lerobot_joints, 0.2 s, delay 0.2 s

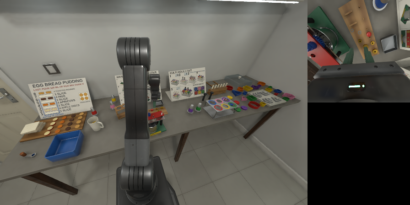R joints 16 37 85 0 58 -88, 523 -199 128, 0 1 -100, 95 -32 0, 32. Torso joints 474. Base. Camera -86 -24 685, 74 -20 -65, -27 -96 0
{"j1.pos": 15.9, "j2.pos": 37.3, "j3.pos": 85.0, "j4.pos": 0.3, "j5.pos": 57.9, "j6.pos": -87.6, "grip.pos": 29, "t1.pos": 474.4, "forward.pos": 0.0, "left.pos": 0.0, "turn_left.pos": 0.0}

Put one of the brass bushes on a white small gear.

{"j1.pos": 16.1, "j2.pos": 43.4, "j3.pos": 85.9, "j4.pos": 0.4, "j5.pos": 50.9, "j6.pos": -86.5, "grip.pos": 29, "t1.pos": 474.5, "forward.pos": 0.0, "left.pos": 0.1, "turn_left.pos": 0.0}
